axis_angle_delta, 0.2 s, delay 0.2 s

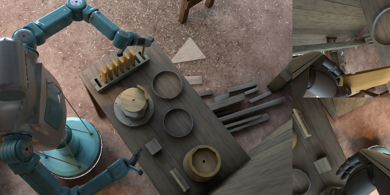R 505 -230 231, 55 72 -42, -26 -33 -91, 29, tips 15 24 124, 21 69 125, 4 69 125. L 579 347 318, 10 66 -74, -97 24 7, 11, tips 15 -34 125, 21 -59 126, 4 -60 126. Base. Camera 498 -487 1683, 4 35 -94, 100 -8 2

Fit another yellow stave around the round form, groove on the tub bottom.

right position: 0.0 0.0 0.0; gripper: 3.0; thumb: 0.0 0.0 0.1; index: 0.0 0.0 0.0; middle: 0.0 0.0 0.0
left position: -0.1 -2.3 1.0; rotation: 0.01 0.00 -1.00 17.8; gripper: 0.0; thumb: 0.1 -1.8 -0.6; index: -0.1 1.2 -0.4; middle: 0.0 0.5 -0.3
